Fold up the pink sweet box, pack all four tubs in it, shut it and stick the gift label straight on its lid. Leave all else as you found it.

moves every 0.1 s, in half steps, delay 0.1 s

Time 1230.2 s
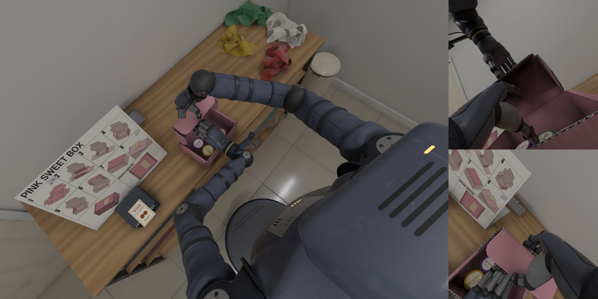C568 R464675352512599494413514547049t515515624i521580625m504579625r488577622l473577609e555649350 L472701351433554550543584468086t515504624i521405626m504402625r488404621l472404606e467673258

Rt504544484i499471493m500484496r500492498l500495500 L563478427482516478500t500494501i500511500m500512500r500513500l500512502e466506461
R502496496t503538487i500473494m501484497l500494500 L543482409480522480500t500494499i500511500m500511500r500512500l500512501e446502443
Rt502530491i500480497m501490499r500496500 L511488406482528484500t500499498i500511500m500512500r500511500l500511500e424492425
Rt501524494i500486498m500494500r500499500 L487492411485532487500t500494499i500505500m500512500r500505500l499503500e411478415
Rt501517496i500491499m500497500r500500501 L470494421485536489500t500491500i500505500m500505500r500504500l499504500e404460409
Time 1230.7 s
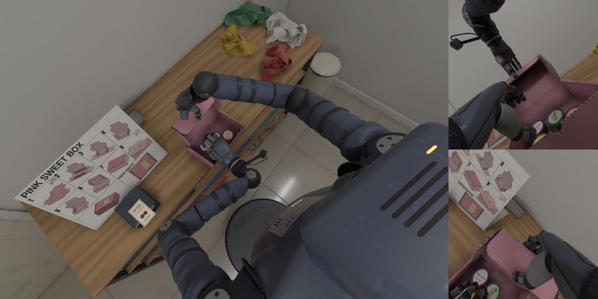C568 R464675353510599495412511547042t515517625i521575625m504573624r487572621l473572609e556650351 L483697330453572551548570447058t515493625i521422626m504419626r488422621l473420609e456674246

Rt501513498i500493499m500498500 L461494432485536491500t500490500i500503500m500504500e406446407
Rt501510499i500495500m500498500 L456494440485534491500t500496500i500504500m500502500l500502500e412432408
Ri500495500m500496500 L452494447485534491500t501483497i500512498m500508498
Rt500502500 L449496453483536494500t500497499i500502499m500501499
Rt500501500i500496499 L447498457483536494500t501484497i500506498m500504499
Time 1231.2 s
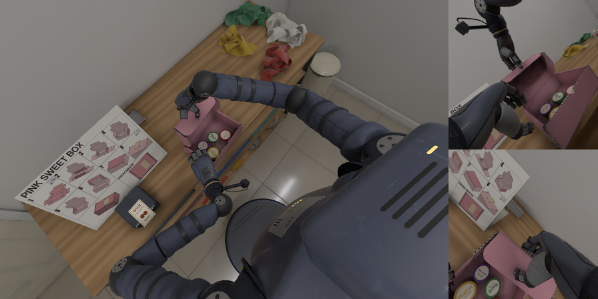C568 R464674352510599494412512547033t515523624i521571626m504571625r487572622l473571609e556650351 L473696313476582552532557424034t516478624i521431625m504428625r488425621l472423609e432659221

Rt500501500 L446498467483536494500t499505501i500494501m500497501
Rt500501500i500498500 L444498482485536495500
Rt500501500i500499500 L440500500485536495500e476420460
Rt500501500 L437502514484536498500e479426488
L433502531486536499500i500499500e481432514
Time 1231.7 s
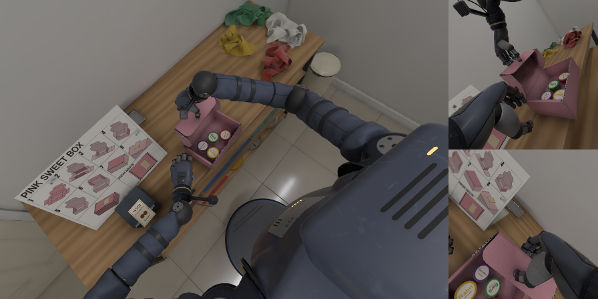C568 R464674352511599494412512547033t515522624i521570625m504569625r487572622l473571609e556650350 L459696308495590544506544411039t515480624i521426625m504426625r488425621l472423609e422637202

Rt500501500 L432504541486536499500
Ri499500500 L432504547486538501500
Ri500499500 L433504549486538501500
L437506553486536501500
Ri500501500m500502500l500501500 L447512556484534502500
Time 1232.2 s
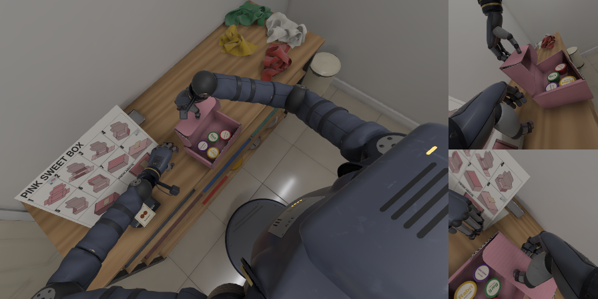C568 R464674352511599494412512547033t515521624i521570625m504569625r487572622l473571609e556650351 L441697318508595532475533409040t515481624i521426625m504426625r488425621l472423609e418618215

Ri500499500m500499500 L466524564480532500500
Rm500499500 L486532576476530500500e538502635
Rt500499500i500504500m500504500r500503500l500505500e502502500 L504540582474528501500e549534630
Rt500501500i500499500m500499500r500499500l499500500 L516546581476524500500e560558618
Rm500499500r500499500l499500500 L528550580480520502500e571574607
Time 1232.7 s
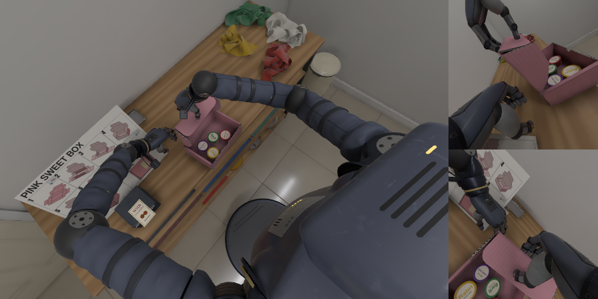C568 R464674352511599494412512547036t515521624i521571625m504571625r487573622l473574609e556650351 L437705336514599509449515415040t515481624i521426625m504426625r488425621l472423609e426614248

Rt500499500i500502500m500503500r500502500l500502500 L542556576486514501500e580590590
Ri500504500r500503500 L546550560492506501500e569580561
R500500500t500498500 L481478470504496500500e468462467
L457456448508494501500
hold
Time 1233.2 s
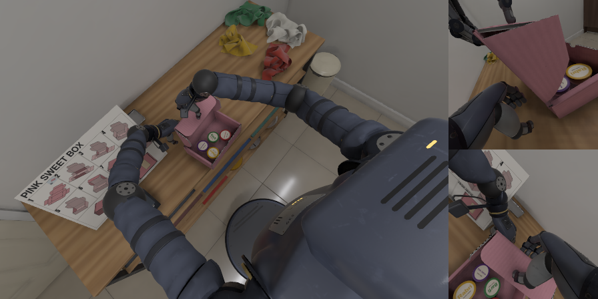C568 R464674353511599494412512547040t516519624i521574626m504574625r487575622l473577609e556650350 L440710344514599501443509418040t515481624i521426625m504426625r488425621l472423609e438627264

hold
Rt501501500
R505504508t501502500 L509506513
R505506508 L524516520498500500500e516518518
R503506506500498502500t499503500 L535524527496502500500e527532525
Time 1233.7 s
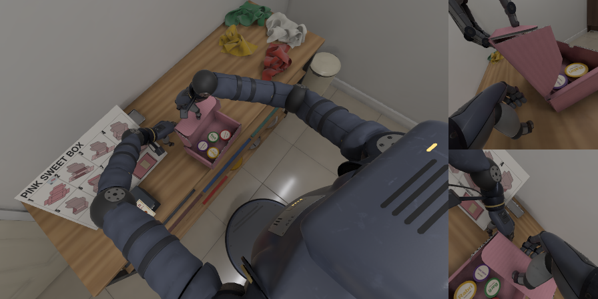C568 R464674353511599494412512547042t516518624i521574626m504574625r487575622l473577609e556650351 L441711344514599502444510418040t515481624i521426625m504426625r488425621l472423609e434623261

Rt498503500 L537526530496502500500e531536529
R503504506 L531522527496502500500e529530523
hold
Rt497502500 L502502504
hold
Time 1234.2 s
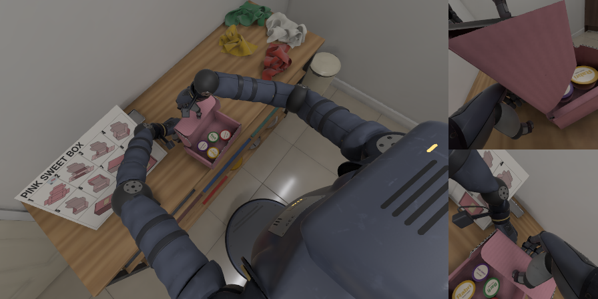C568 R464674354510599494412512546040t516519625i521574626m504574625r487575622l473577609e557650351 L448715350514599498442507419040t515481624i521426625m504426625r488425621l472423609e441630267

hold
R519502490500496498500t498502499 L508498495500498498500
R540504480500492500500 L515494490500498496500
R550508475507494511500 L519492488499498494500
R549512473513498525500t499500500 L521490486499496494500
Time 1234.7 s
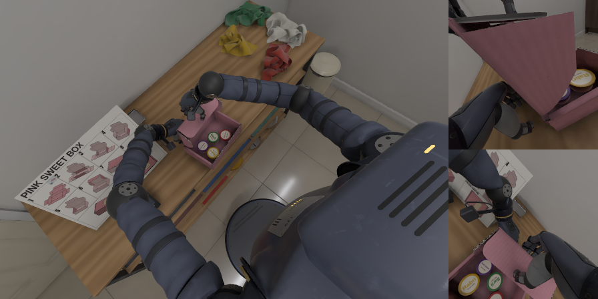C568 R469675350509599495410511543039t515520624i521575626m504574625r487575622l473577609e560651351 L450715348516599499443508418040t515481624i521426625m504426625r488425621l472423609e439629265

R549520471515500533500 L523490486499496494500
R549526471516500535500 L519492488502498496500
R548532473516500535500 L511496493
R542534476515500533500t499500500i500498499 L502498498500500498500
R526524483510500519500i500497499
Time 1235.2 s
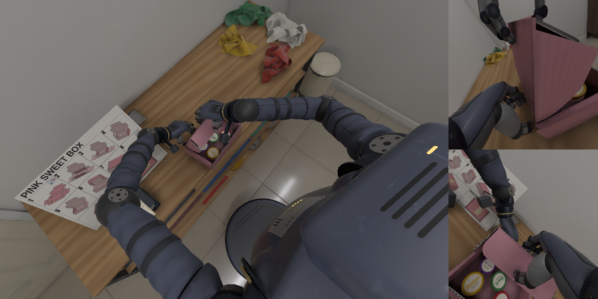C568 R480680343480597509412478542040t514520624i521576626m504574625r487575622l473577609e583663349 L454713345520598500445511417040t515481624i521426625m504426625r488425621l472423609e435626262

Rt499499500
R500504500
Ri499496500
Rt500500501
R512512495503500510500 L504500500
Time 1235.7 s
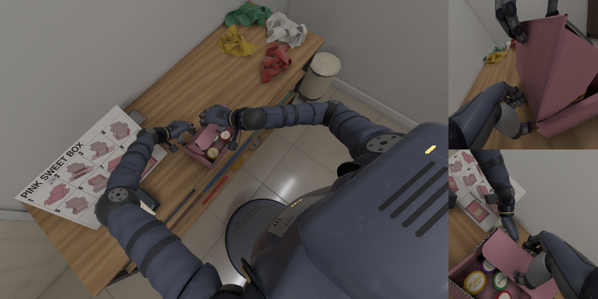C568 R482682342475596512413472541041t514519624i521575625m504574625r487575622l473577609e591667346 L454713345520598499445511417040t515481624i521426625m504426625r488425621l472423609e435626262

R525526485508502519500i500497500 L508500497
R530536481513502525500 L508498495500502500500
R528538483513502527500t500502500
R525540485513500529500t501502500e567526449 L500500500
R521542488515500529500
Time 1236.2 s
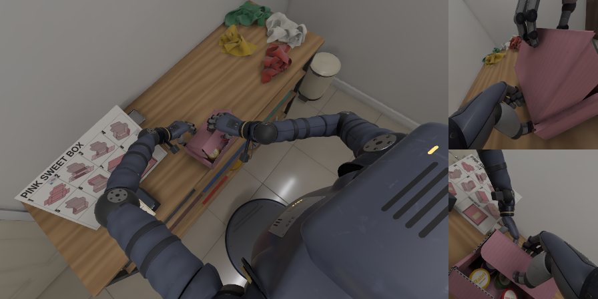C568 R488688339457588520421453539042t514518625i521574625m504574625r487575622l473577609e603672338 L455712345520598499445511417040t515481624i521426625m504426625r488425621l472423609e435625261

R517540490513500525500t501503499
R511536493510500521500i501498500
R510534495510500519500
R508534495510500519500t501504499
R506526497507500513500
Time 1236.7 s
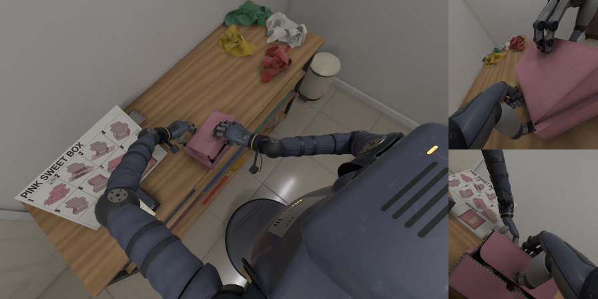C568 R491696337440575529433433533042t515518624i522574626m504575625r487575622l473577609e616679323 L455713345520598499445511417040t515481624i521426625m504426625r488425621l472423609e435625262

R502514498
Rt500505500i499497500
hold
Ri499497499
Ri500496499
R498500502497500494500
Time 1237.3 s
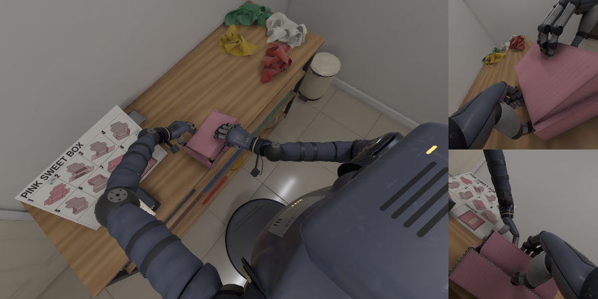C568 R491699336437571531436430531041t515518624i521575626m504575625r487575622l473577609e618682315 L455713345520598499445511417040t515481624i521426625m504426625r488425621l472423609e435625262

R498500504492500483500
R501500506487500473500t501505500
R503502508485500469500
R503504508485500467500m500499501
R505504506485500467500i499497500e468466564
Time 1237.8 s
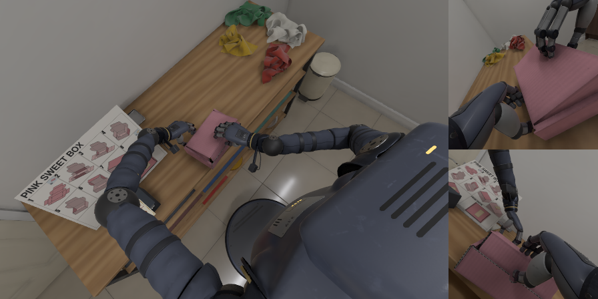C568 R492699337452584523424446537039t516521625i521574625m504575625r487575622l473577609e615677328 L455713345520598499445511417040t515481624i521426625m504426625r488425621l472423609e435625262

R504502504485498467500t499502499m500499500
R502504504485500467500t499498500
R502504502483500468500t499496500
R502504500483500468500
R500504498485500469500i500499500
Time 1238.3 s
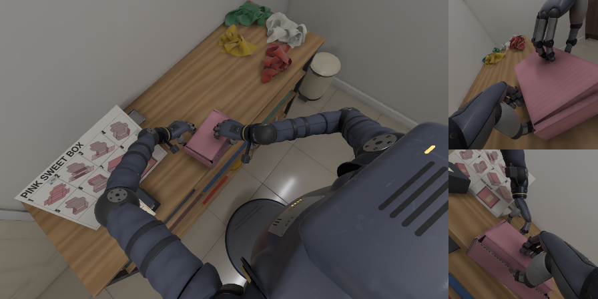C568 R494700337479597510413477543038t515521624i521573625m504575625r487575622l473577609e605670341 L455713345520598499445511417040t515481624i521426625m504426625r488425621l472423609e435625262

R500506496485500469500
R500510496485498471500i500500499
R500516498487498475500
R500518498492500483500i501501500
R500516498497500490500
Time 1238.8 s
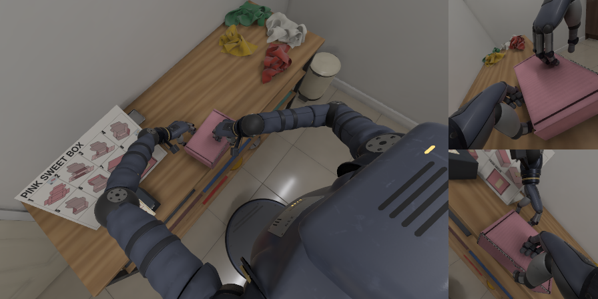C568 R495703336504600498410504543039t515520624i520572625m504574625r487575622l473577609e594667345 L455713345520598499445511417040t515481624i521426625m504426625r488425621l472423609e435625262

R500510498
R502510498i500502501m500501501
hold
Ri500503501
hold
R502502500i501504501m500502500 L494488499t500499500i500501500r500505500l500505500
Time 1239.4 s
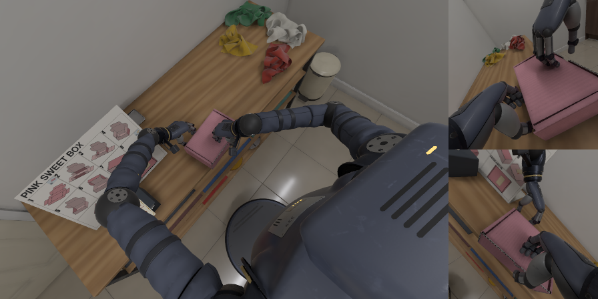C568 R495704336505600498410506543038t515520624i521572625m504573625r487575622l473577609e592667346 L455713345520598499445511417040t515481624i521426625m504426625r488425621l472423609e435625262

R502484500 L481466494t501489498i500506499m500503499
R500462504500496498500m500501500 L472442479500498500500t502474493i500514497m500507498
R499440514500486500500i500501500 L473424452500494500500t504460485i500521494m500512497
R503442526500476498500i499499499m500499500 L483422429502486500500t499505502i500499501m500501501
R506464536500468498500 L495434416506476497500m500498502
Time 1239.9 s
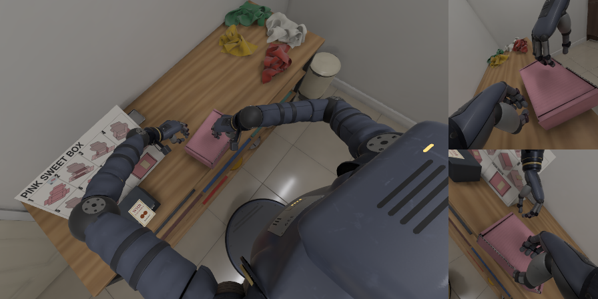C568 R495695338507600497407507537041t515519624i522576626m504575625r487575622l473577609e591664348 L450700338520598500447511416000t517452616i521442622m504435623r488430621l472428609e429616255

R506484542500462498500 L505448409508468497500t498524508i500490503
R504492544500460498500i500499500 L511460410508464499500
R504494542502460498500 L513470414510464501500
R504496542502462498500 L514478418514466503500
R504496542500462498500 L514482420519468506500
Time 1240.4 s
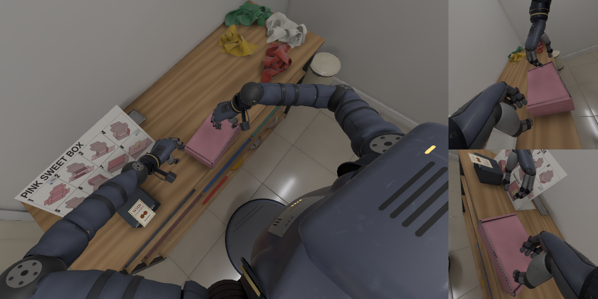C568 R497691349510600501401510502040t515519624i521574625m504574625r487575622l473577609e594656354 L451688315518597515475519405030t515475625i521431625m504431625r488430621l472428609e421597228

R506496544500462498500 L514486422525474508500
R506496544502460498500 L515490426529478509500
R504496542502460498500 L513494430531480509500e505588369
R504496540502460496500e488492503 L511496433531482509500e520600363
R504496542502462496500e477480510 L505498433531480509500e535590372
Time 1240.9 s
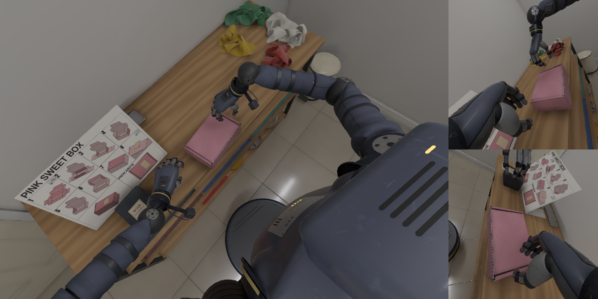C568 R498690361511599505406512467040t515519624i521574625m504574625r487575622l473577609e592650357 L454684297504591542495542409030t515476625i521431625m504431625r488430621l472428609e419606198

R506496542500462496500 L501500434533478509500e542564395
R506496544500460498500 L500504438533478507500e536540424
R506496542502460498500 L498506444531476505500
R504496544502460496500 L497508452527474505500
R504498536502468496500 L496512456523472506500
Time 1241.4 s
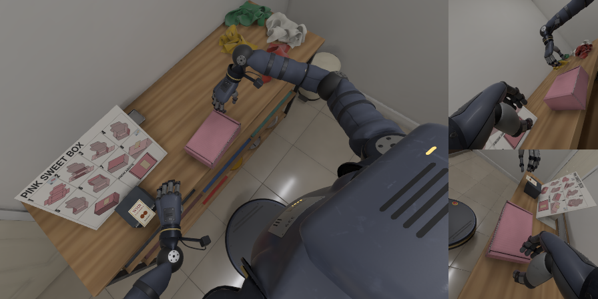C568 R499689372511599510424514436040t515519624i521574625m504574625r487575622l473577609e585646359 L454684281486575565509566425030t515476625i521431625m504431625r488430621l472428609e428621173

R502498518500484500500 L494512458519468506500e501530506
R500498504500496500500 L490514457515466505500
L490514457512464503500
L486514457510462501500
L484516459510462501500
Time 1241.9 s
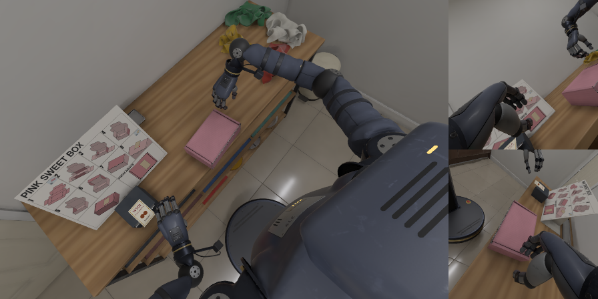C568 R500688375511599511432515428040t515519624i521574625m504574625r487575622l473577609e580644360 L451686269463564568527577442030t515476625i521431625m504431625r488430621l472428609e429628174

L482518458510462503500e506550518
L482518458508462503500e512552515
L479524452506462503500e515548507
L474532444507462505500e520546498
L463542452505470506500e517532490
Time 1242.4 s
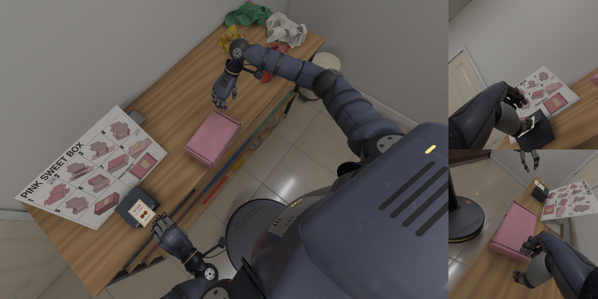C568 R500688376511599511432515428040t515519624i521574625m504574625r487575622l473577609e580644360 L445691256440557556542582461030t515476625i521431625m504431625r488430621l472428609e430640178

L445552477
L444546500
L466524503
L492506501
L502500500
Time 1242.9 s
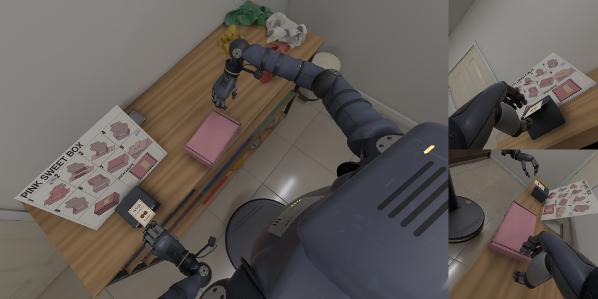C568 R499689376511599511432515428040t515519624i521574625m504574625r487575622l473577609e580644360 L434701252434555551544583467030t515476625i521431625m504431625r488430621l472428609e432643177

hold
hold
hold
R500502502 L500500502
L502500502
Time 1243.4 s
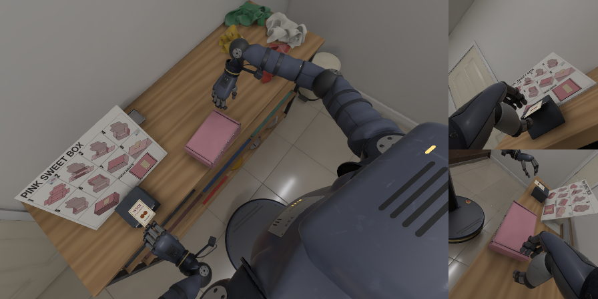C568 R500689376511599511432515428040t515519624i521574625m504574625r487575622l473577609e580644360 L434701252434555550544583466030t515476625i521431625m504431625r488430621l472428609e432643177

hold
hold
hold
L485516514502498504500
L471530527507498507500
L467524530507500507500
